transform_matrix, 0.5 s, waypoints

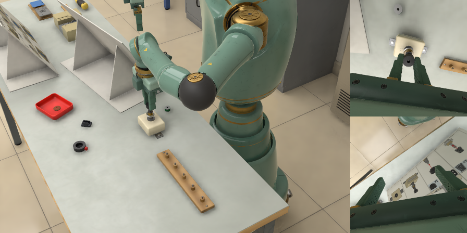R 361 -177 190, 0 0 -100, 0 100 0, 110. L 371 212 101, 0 0 -100, -37 93 0, 23. Base. Camera 450 1377 1032, -10 -75 -65, -99 16 -3
right matrix: -1.000 0.000 -0.001 0.361 0.000 1.000 0.000 -0.177 0.001 0.000 -1.000 0.190; gripper: 0.110
left matrix: -0.928 -0.372 -0.002 0.371 -0.372 0.928 -0.004 0.212 0.004 -0.002 -1.000 0.101; gripper: 0.023
base: 0.000 0.000 0.000

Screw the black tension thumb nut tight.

right matrix: -1.000 0.000 -0.001 0.360 0.000 1.000 0.000 -0.177 0.001 0.000 -1.000 0.190
left matrix: -0.763 0.647 0.003 0.371 0.647 0.763 -0.008 0.212 -0.008 -0.004 -1.000 0.101; gripper: 0.000
